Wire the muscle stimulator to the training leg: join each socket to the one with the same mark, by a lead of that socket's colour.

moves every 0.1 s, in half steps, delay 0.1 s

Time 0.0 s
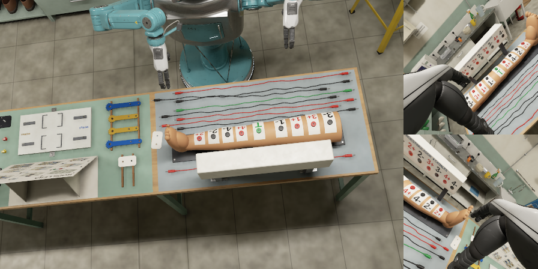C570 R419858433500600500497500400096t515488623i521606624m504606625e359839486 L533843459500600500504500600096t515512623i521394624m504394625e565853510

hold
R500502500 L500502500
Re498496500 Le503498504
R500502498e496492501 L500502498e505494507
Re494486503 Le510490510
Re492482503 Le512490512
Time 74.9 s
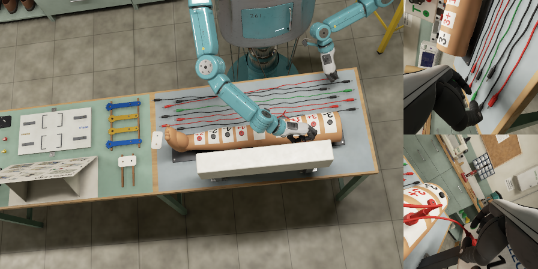C570 R547899372535588468594466507012t517527607i517566608m506543574e460858435 L588936458545589500500500600008t518469607i518437608m507457575e630879517

R462464529501508504500
R443476545503516506500
R424490552503522506500
R414498556503524506500t500502500i500498500
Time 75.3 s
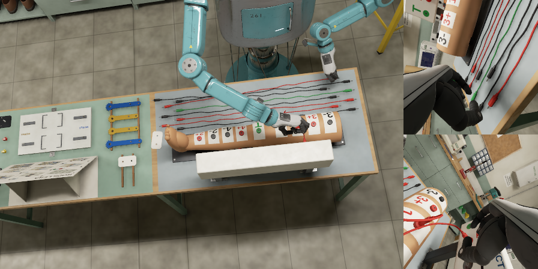C570 R537893379529589466595469499011t517528607i517566608m506543574e444852434 L588936458545589500500500600008t518469607i518437608m507457575e630879517

R412504556505524505500t500502499i500498499
R410508555505526505500t501507497i501493497m500500498
R407512551503526506500t500501499i500498499m500501500
R407514547503526506500t501505498i501494498m500500498
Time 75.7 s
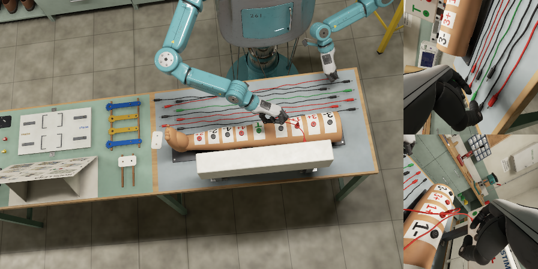C570 R517894390519591463594473481005t518532605i518562606m506543573e422849440 L588936458545589500500500600008t518469607i518437608m507457575e630879517

R409518547503526508500t500498502i500502502m500500501
R408520545503526508500
R408520545503526508500
R406522543503524508500
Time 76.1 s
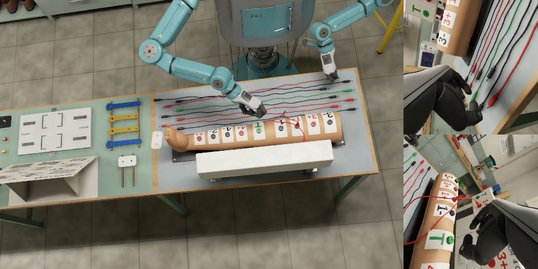C570 R497898400507592462590478462006t518531606i518562608m506543574e406852452 L588936458545589500500500600008t518469607i518437608m507457575e630879517

R406526543503524508500
R408526541501526506500
R408528541501526506500
R407528539503524508500
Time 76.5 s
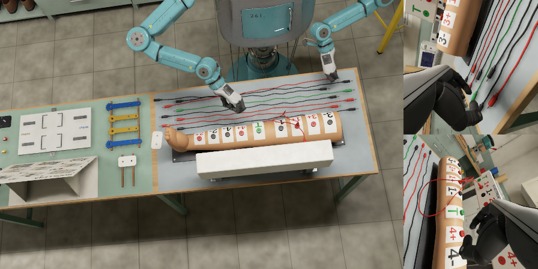C570 R476903409496593463582482446007t518531607i518563608m506543574e394852467 L588936458545589500500500600008t518469607i518437608m507457575e630879517

R407530537503524508500
R407532537503526508500
R407534537503526508500
R407536535503526508500
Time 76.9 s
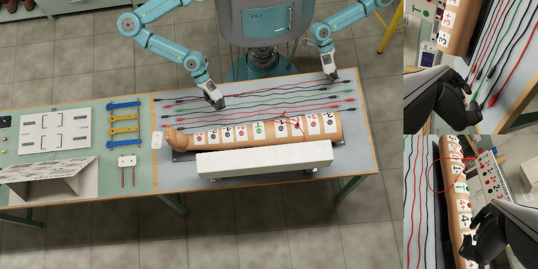C570 R456910417485593467571487431007t518531607i518563608m506543574e385846481 L588936458545589500500500600008t518469607i518437608m507457575e630879517

R409536535501528508500
R409538535501528508500
R408540533503528508500
R408540533503528508500
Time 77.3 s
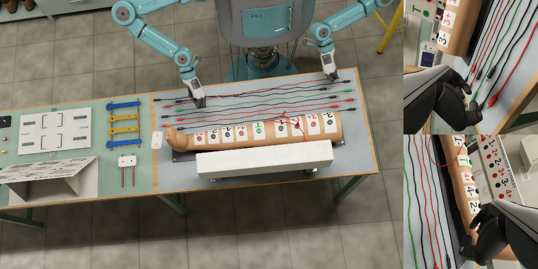C570 R435918424474592472557492418007t518531607i518563608m506543574e381839491 L588936458545589500500500600008t518469607i518437608m507457575e630879517

R408542533503528508500
R408544531503530508500
R410546528504532509500
R417546527504532509500
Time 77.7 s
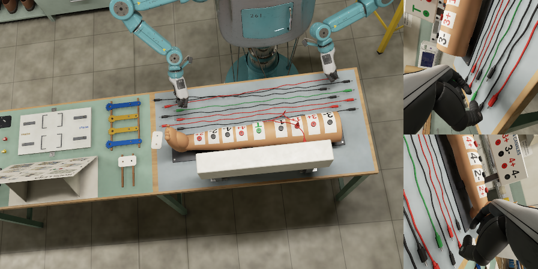C570 R413928432462591483535497407007t518531607i518563608m506543574e380834495 L588936458545589500500500600008t518469607i518437608m507457575e630879517

R433544522503530508500
R450540515501526508500
R473524509501516506500
R492508503
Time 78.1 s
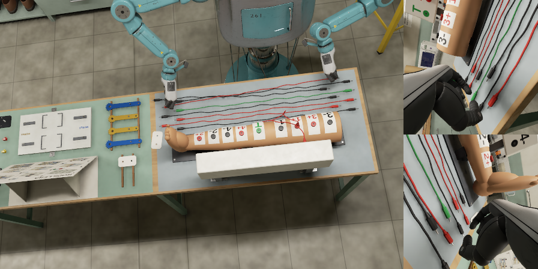C570 R402936436456589491518500402007t518531607i518563608m506543574e380838494 L588936458545589500500500600008t518469607i518437608m507457575e630879517

hold
hold
R500512498502500500500 L500518500
R498526498 L502536500
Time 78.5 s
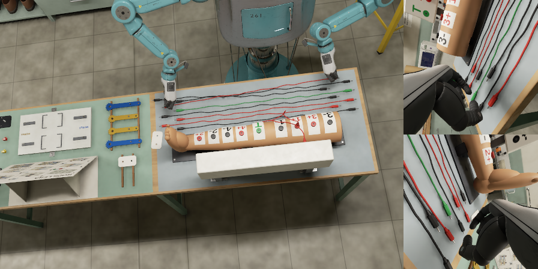C570 R401936436455589492518500402007t518531607i518563608m506543574e380838494 L588936458545589500500500600008t518469607i518437608m507457575e630879517

R498532498504500501500 L502546502
R498532500 L502544502
R498532498502500502500 L502540500
R498532500502500500500 L500532500
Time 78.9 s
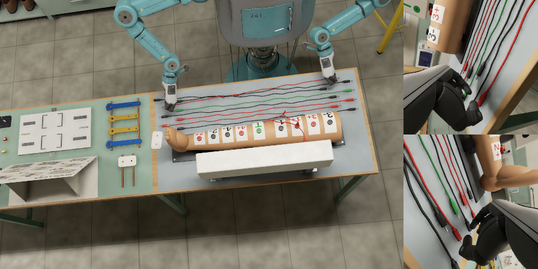C570 R401944436455589494518503402007t518531607i518563608m506543574e382844493 L589946459545589500500500600008t518469607i518437608m507457575e628882518

R500530500502500500500e506518487 L501522504
R500526500 L502514510
R500520498 L501508516
R500516500 L500504520
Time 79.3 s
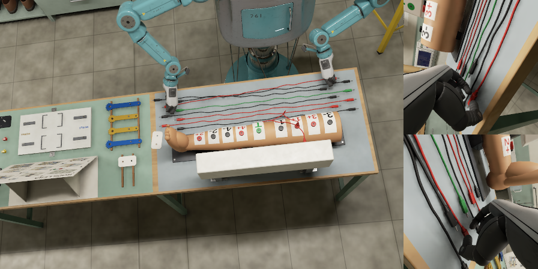C570 R401949436455589495518503402007t518531607i518563608m506543574e383847491 L589950460545589500500500600008t518469607i518437608m507457575e627882519

R500512500 L500502520
R500510500 L499502518
R498508500 L500508510
L501512504
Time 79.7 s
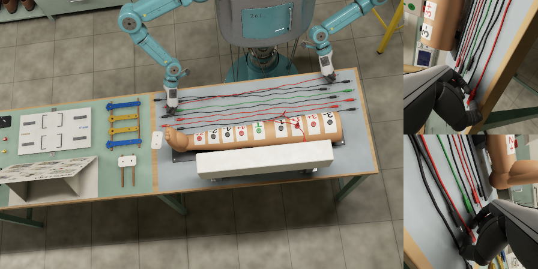C570 R401951435455589495518503402007t518531607i518562607m506543574e383849490 L589950464545589500500500600008t518469607i518436608m507457575e628882521

R500506502i499501501 L500510500
Ri499502501
hold
Rt500503500i500499501 Lt500497500i500502500
Rt500505500i500496501 Lt500495500i500504500
